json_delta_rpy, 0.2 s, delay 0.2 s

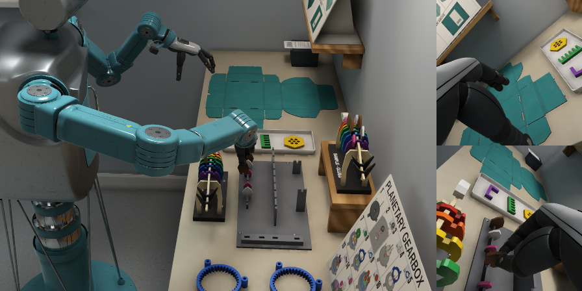R 579 -100 97, -1 8 -100, 46 89 7, 0, tips 15 38 124, 17 53 125, 6 44 66. L 471 307 187, 21 0 -98, -98 0 -21, 96, tips 15 12 123, 21 -106 124, 4 -106 125. Base. Camera 360 -1424 1013, 9 84 -54, 99 -11 0

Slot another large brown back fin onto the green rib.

{"right": {"position": {"x": -15.1, "y": -5.3, "z": 18.9}, "rotation": {"roll": 0.3, "pitch": 0.2, "yaw": -12.1}, "middle": {"middle_x": 0.0, "middle_y": 1.0, "middle_z": -0.5}}}
